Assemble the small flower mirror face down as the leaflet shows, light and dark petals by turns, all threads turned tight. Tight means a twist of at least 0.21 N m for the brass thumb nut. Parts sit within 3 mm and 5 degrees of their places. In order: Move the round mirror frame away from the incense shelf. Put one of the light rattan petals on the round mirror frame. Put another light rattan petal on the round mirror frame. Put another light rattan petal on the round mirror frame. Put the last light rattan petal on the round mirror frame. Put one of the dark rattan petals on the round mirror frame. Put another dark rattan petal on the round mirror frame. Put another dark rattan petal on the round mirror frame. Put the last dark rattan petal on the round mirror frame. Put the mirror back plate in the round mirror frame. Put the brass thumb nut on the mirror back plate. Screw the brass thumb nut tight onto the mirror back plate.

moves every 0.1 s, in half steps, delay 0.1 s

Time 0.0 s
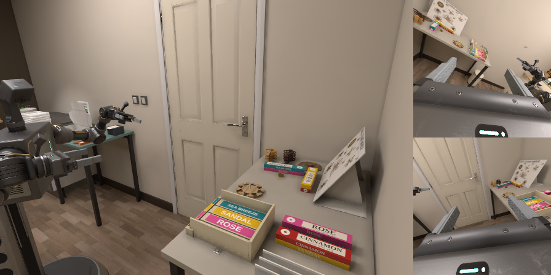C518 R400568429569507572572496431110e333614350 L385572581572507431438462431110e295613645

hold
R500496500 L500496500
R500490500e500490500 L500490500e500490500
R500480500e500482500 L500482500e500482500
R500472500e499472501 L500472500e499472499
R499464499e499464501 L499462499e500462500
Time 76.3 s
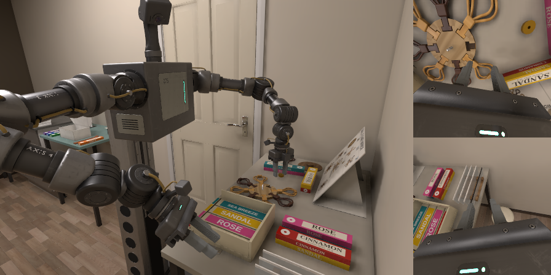C518 R500596351575564485480500402035e398520332 L583627497500600500595500533042e570530546

L561500627500548500500
L558500624500550500500
L560498625500550500500
L561500627501550499500
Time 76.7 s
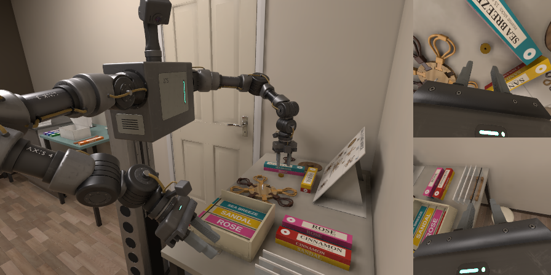C518 R499596351575564485480500402035e398520332 L596627522500600500600500500042e568525564

L561500624501548499500e488486546
L560500625500548500500e488486538
L561500624500544500500e488496529
L559506620500540500500e490516518
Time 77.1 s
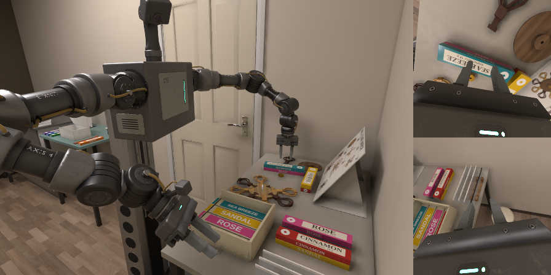C518 R500596351575564485480500402035e398520332 L608627548499600500594500467042e565523574

L555522616501536499500e495536503
L543540590501530499500e498552485
L524558551501520499500e501558472
L509554516500512500500e500546470
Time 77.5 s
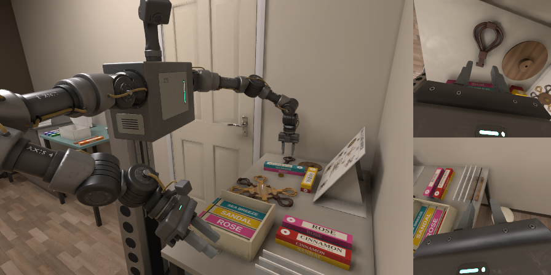C518 R499596351575564485480500402035e398520332 L618633568500600500585500447042e564529575

L501530501
hold
L499500499
hold
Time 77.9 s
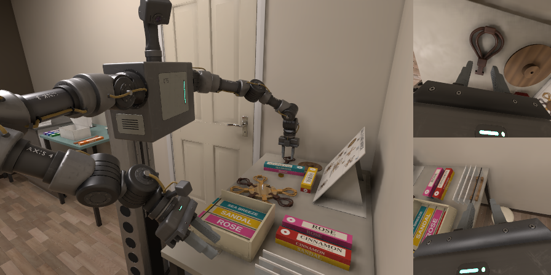C518 R499596351575564485480500402035e398520332 L618638569500600500583500444042e565535571

hold
hold
L501518499
L500534500
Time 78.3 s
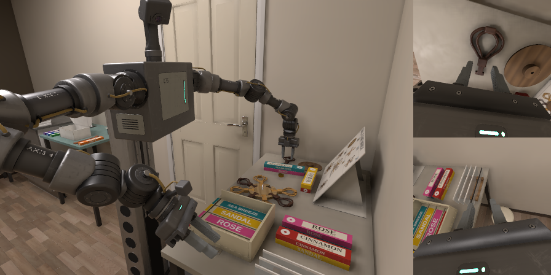C518 R500596351575564485480500402035e398520332 L618639569500600500583500444042e565535571

L499540499
L500530500501500499474
L500516500
hold
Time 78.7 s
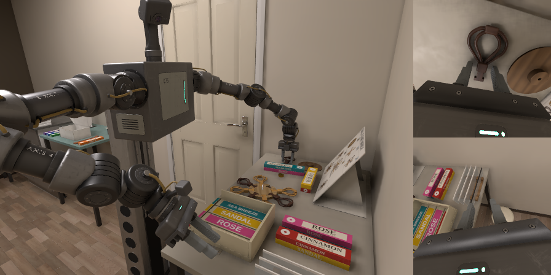C518 R500596351575564485480500402035e398520332 L618645569500600500583500444042e564541567

L500500500
hold
hold
hold
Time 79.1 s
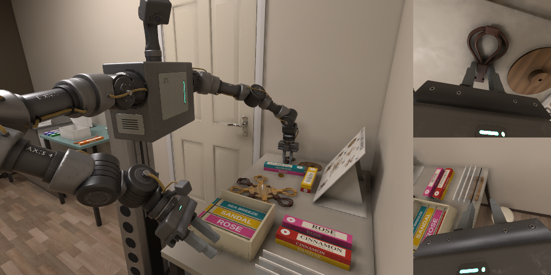C518 R499596351575564485480500402035e398520332 L618646569500600500583500444022e564541567

hold
L500496500
L499472499500500500492
L497444495
L486414480500504500500
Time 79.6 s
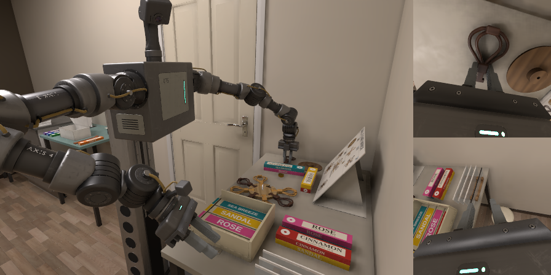C518 R500596351575564485480500402035e398520332 L618642569500600500583500444021e564540568

L472402456499508501500
L453418426499512501500
L439448403499512501500
L431476385500514500500e503472500
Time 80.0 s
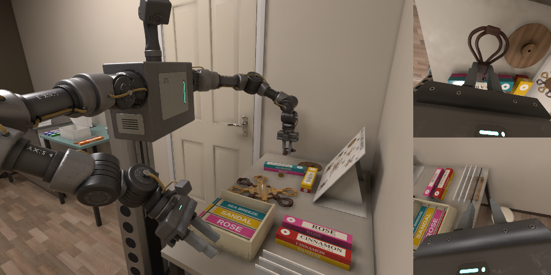C518 R499596351575564485480500402035e398520332 L611626559500600500579500439021e563525579

L431492385501514501500
L429500381500516503500
L430502384499516501500
L427502384499516501500
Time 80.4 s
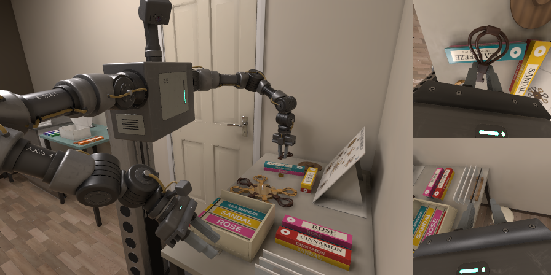C518 R500596351575564485480500402035e398520332 L598624536500600500573500431021e565521576

L427500384500516500500e520502432
L430504384500514500500e521504419
L431512385500514500500
L441542404499512501500
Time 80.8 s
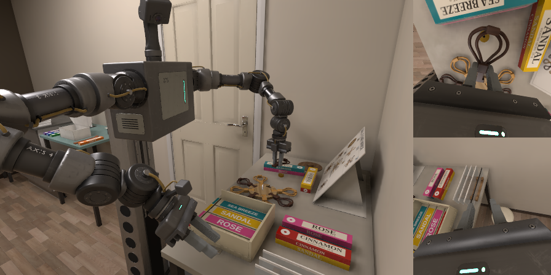C518 R499596351575564485480500402035e398520332 L584625512500600500565500424021e569522564

L456568426499510501500
L475578462
L491566486
L499540499
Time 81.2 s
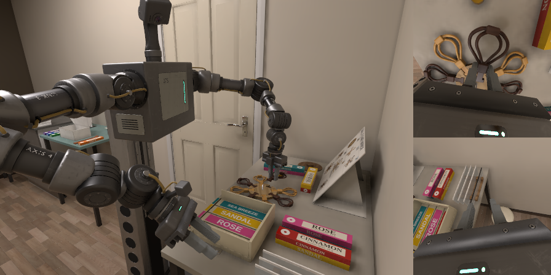C518 R499596350575564485480500402035e398520332 L576637499499600500561501421021e570531549

hold
hold
hold
hold
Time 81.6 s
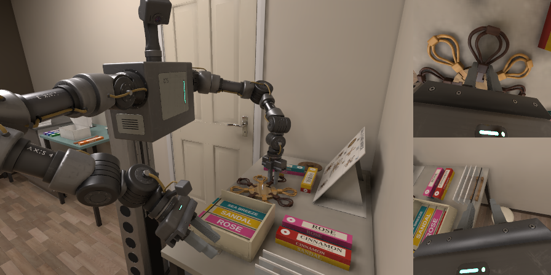C518 R499596351575564485480500402035e398520332 L576640499500600500561500421021e569535548

L501508501
L501516501
L499520501
L500516500
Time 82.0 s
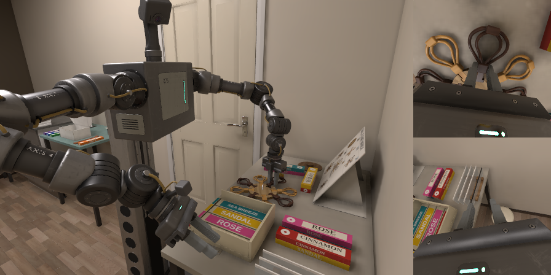C518 R500596351575564485480500402035e398520332 L576642499499600500561500421021e569536548

L499514499
L499512499
L500508500
hold
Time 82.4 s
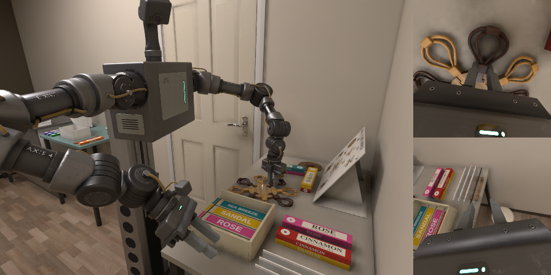C518 R499596351575564485480500402035e398520332 L576645499500600500561500421021e568538547

L500500500
hold
hold
L500500500500500500521
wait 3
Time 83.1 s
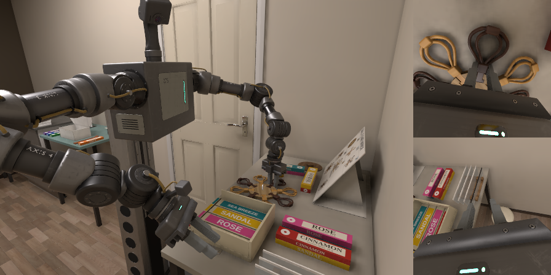C518 R499596351575564485480500402035e398520332 L576645499500600500561500421027e568538547

hold
hold
L500484503
L503458503500502497500e506466511
L516430512497508492503e509444529
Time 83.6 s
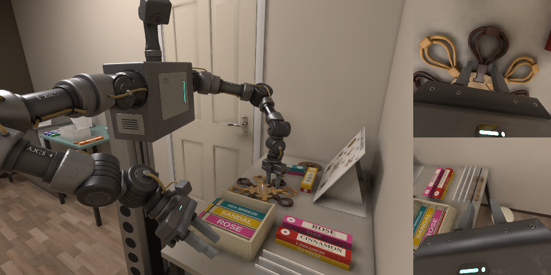C518 R499596351575564485480500402035e398520332 L576645499500600500561500421042e568538547

L537416528495520485500
L562424550493530475507
L586452566493536469500
L599478578492540464505
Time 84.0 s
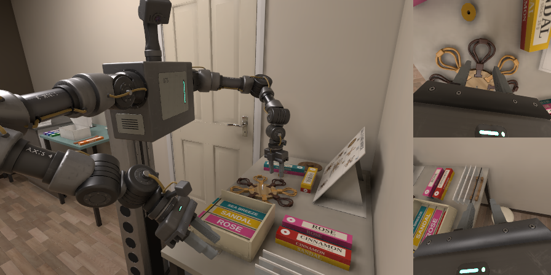C518 R499596350575564485480500402035e398520332 L582630504510599496551492414049e569526557

L607492582495542461500
L605498580499542456504e470496594
L605496580500544452500e463510590
L605494580503544449500e456522592
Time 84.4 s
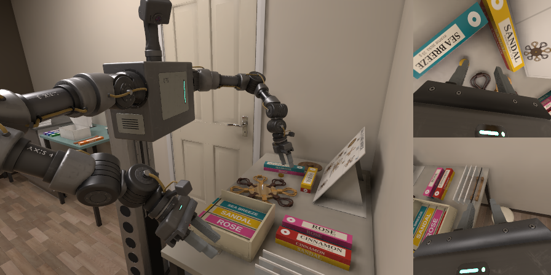C518 R500596351575564485480500402035e398520332 L603627520533594487521479404058e565524576

L605494583506542449500
L605496583509538451500e462536557
L605494583511534451500e467538543
L601496579512530454503e480540522
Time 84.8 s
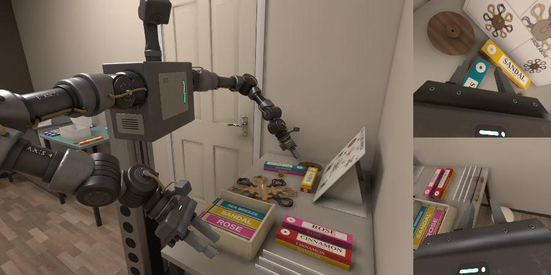C518 R499596351575564485480500402035e398520332 L624626536557579477485482403058e557529591

L597500578510524458500e489538503
L576514559508518467500
L546538536506512478500
L518544513502506489500
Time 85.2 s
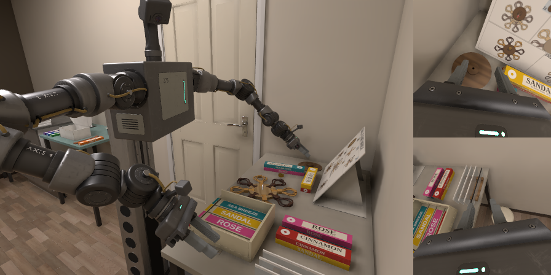C518 R499596351575564485480500402035e398520332 L642626551572563472466497406061e554536593

L504526501501502496500
hold
hold
hold
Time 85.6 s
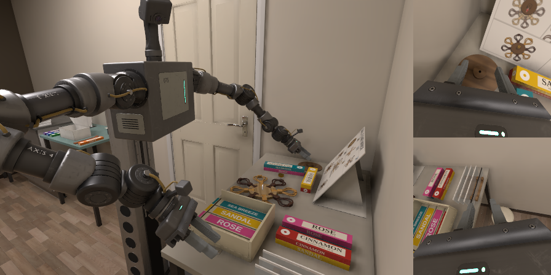C518 R500596351575564485480500402035e398520332 L645631553574560470463500407061e554542590

L503520497
L505536497
L507548495
L510542498
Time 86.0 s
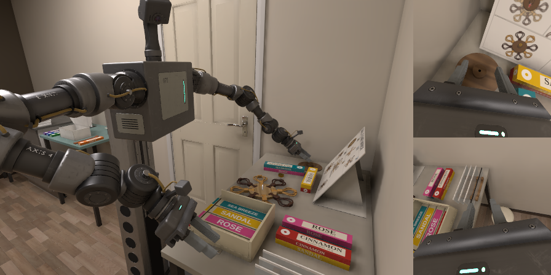C518 R499596351575564485480500402035e398520332 L645635553574560470463500407061e554545587

L508536497
L507524498
L503512497
hold
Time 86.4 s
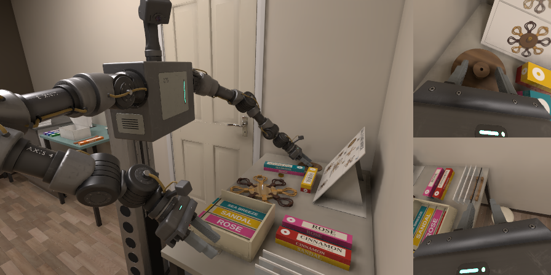C518 R499596351575564485480500402035e398520332 L647642552574560470463500407061e554553581

L500500500
L500500500500500500468
hold
hold
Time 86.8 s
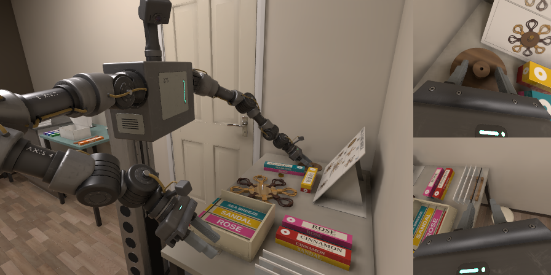C518 R499596351575564485480500402035e398520332 L647643552574560470463500407056e554553581

hold
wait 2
L500496500
L501472501500500500490
L500442500
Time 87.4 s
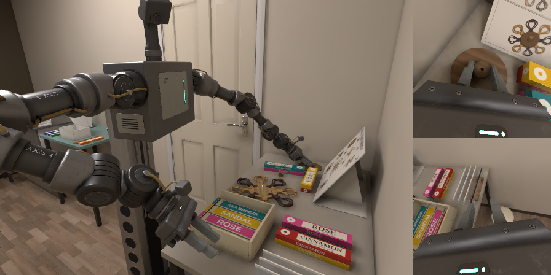C518 R500596351575564485480500402035e398520332 L647642552574560470463500407037e554553581

L496412496499504499500
L482402487500508500500
L454420467500512500500
L429448445500516500500
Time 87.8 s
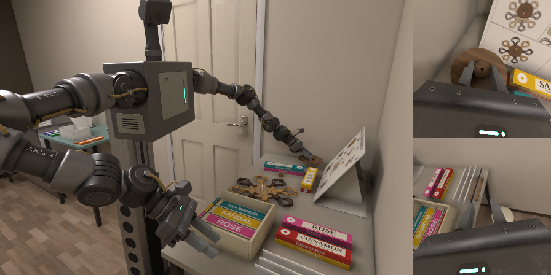C518 R500596351575564485480500402035e398520332 L646628551574560469461500408036e554540590

L411478431500518500500
L407492427500520500500
L404502425499520501500
L405502426499520501500
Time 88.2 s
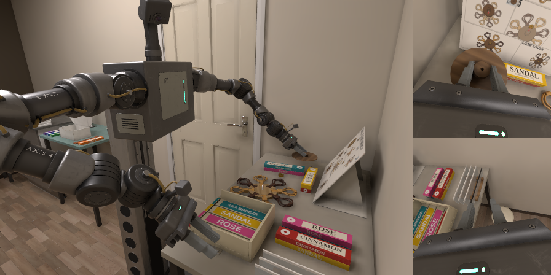C518 R499596351575564485480500402035e398520332 L630621539570560461451501413036e551534598

L404502425499522501500
L402500426499522499500
L402500426499522499500
L404500428500522500500
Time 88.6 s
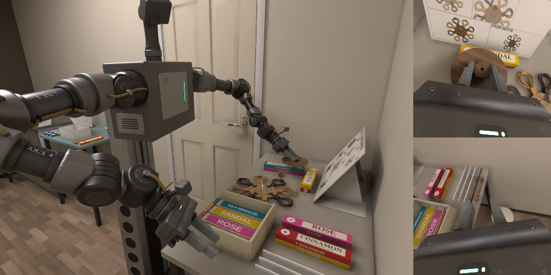C518 R499596351575564485480500402035e398520332 L611621524564560451439500421036e549535600

L405498426500522500500e498520496
L404500428499522501500
L404500428499522501500
L404500428500520500500
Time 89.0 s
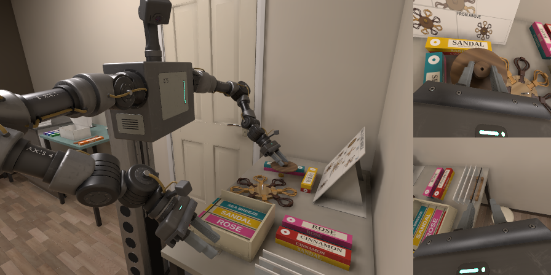C518 R499596351575564485480500402035e398520332 L591621509556560442428500430036e549539599

L402500426500520500500
L404502428500518500500
L410510433500516500500e512542457
L422522441500514500500
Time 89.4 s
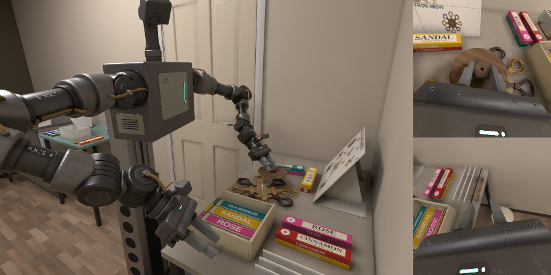C518 R499596351575564485480500402035e398520332 L572621495547560436419500441036e550545594

L450538463
L478548486497506500500
L497536500
L500516503
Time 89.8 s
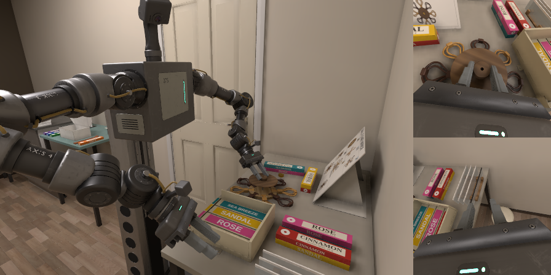C518 R499596350575564485480500402035e398520332 L561628486543560432416500447036e551554587

hold
hold
hold
L501506499501500501500
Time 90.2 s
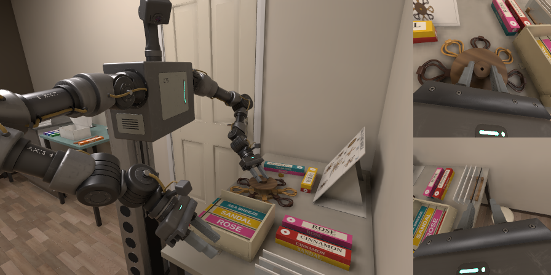C518 R499596351575564485480500402035e398520332 L561630487542559432415500447036e550555586

L501510499
L501512499501500501500
L501512501
L500514500
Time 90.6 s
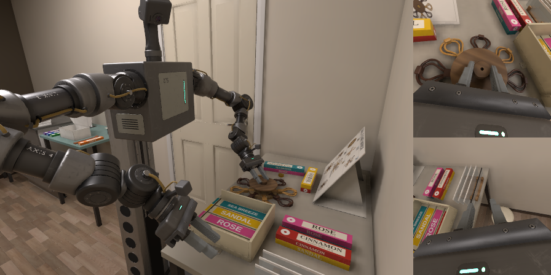C518 R500596351575564485480500402035e398520332 L561632486542560432415500447036e551556586

L499518501
L500524500
L501524501
L500522500
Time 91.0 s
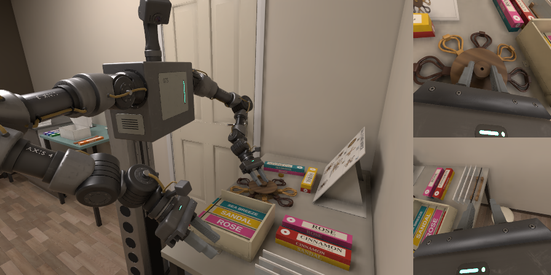C518 R499596351575564485480500402035e398520332 L561635486542560432415500447036e550558585

L500518500
L499512499
L500508500
hold
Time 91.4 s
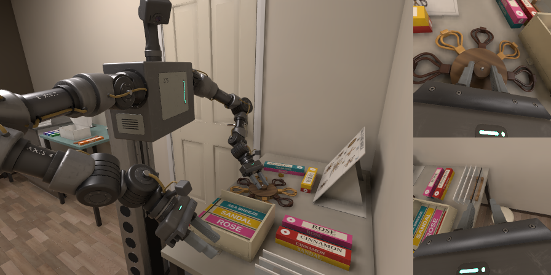C518 R499596351575564485480500402035e398520332 L561639486542560432415500447036e549560583

hold
hold
L500500500500500500524
hold
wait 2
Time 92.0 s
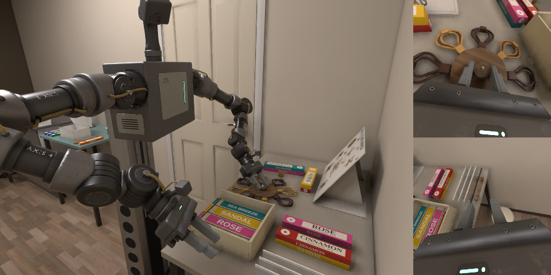C518 R499596351575564485480500402035e398520332 L562639486542560432415500447036e549561583

hold
hold
L500484503e506488502
L502454510500498500500e509468516
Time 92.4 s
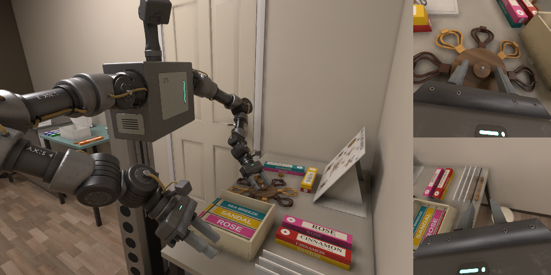C518 R499596351575564485480500402035e398520332 L562639486542560432415500447060e549561583

L510430533501492501500
L521424570501486501500
L529430603501478501500
L534438621501472501500
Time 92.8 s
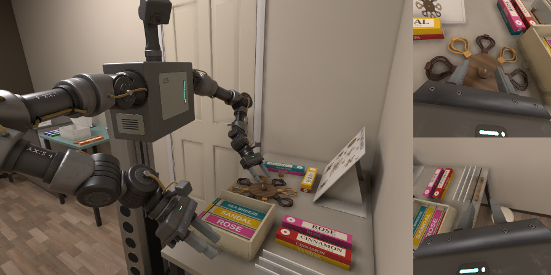C518 R500596350575564485480500402035e398520332 L563628493545561435418499443060e549552591

L536444628503468503500e449432591
L539448628504468501500e444430584
L537450624503468503500e437430580
L535450623501470501500e429434573
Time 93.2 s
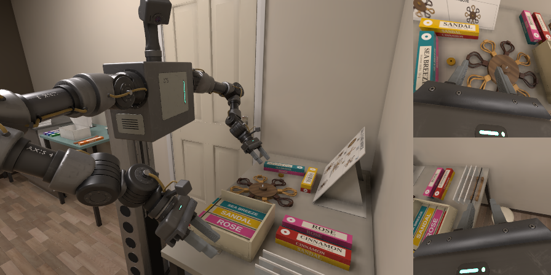C518 R499596351575564485480500402035e398520332 L570616518556563446431500427060e539538610

L530456610501476501500
L524464591501482501500
L516476560501490501500
L507488528
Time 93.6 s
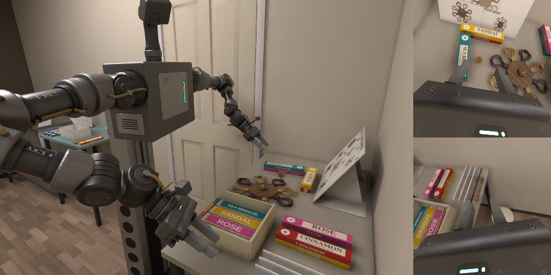C518 R499596351575564485480500402035e398520332 L576607540564564457445500417060e525526623

L505496507
hold
hold
hold
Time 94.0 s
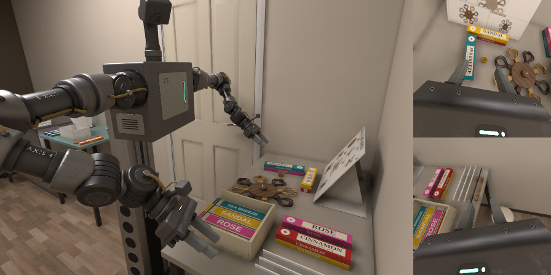C518 R500596351575564485480500402035e398520332 L577606543564564459446500416060e522524625

B500500505
B499500514
B498500525
R501500501 L499500501 B498500535
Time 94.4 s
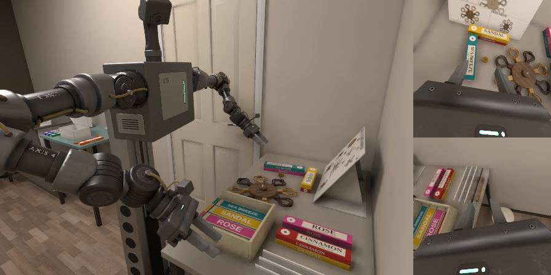C518 R501596352575564486482500402035e400520331 L576606545565564460447500415060e520524626

L497500503 B498500544
L499500504500498500500 B497500554
R501500501 B496500562
L499500501 B496500567
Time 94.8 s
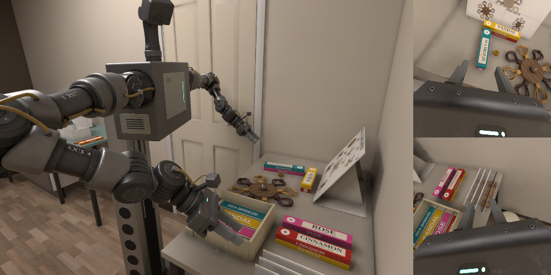C518 R517596361577564495494500400035e419520328 L567606563570564468459500409060e501524636

R500498503 B495500573
B495500578
L499500501 B495500583
R500500500 B495500584
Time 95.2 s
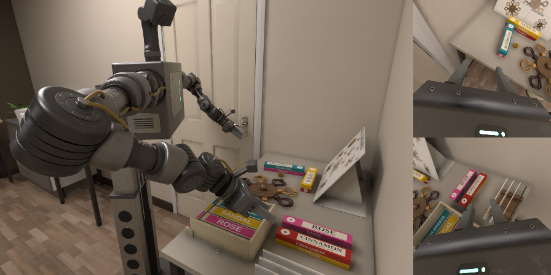C518 R540596381576564511515500401035e450521329 L547606589575564484479500402060e467524647

B495500583
R500500500 B495500583
B495500582
B495500579
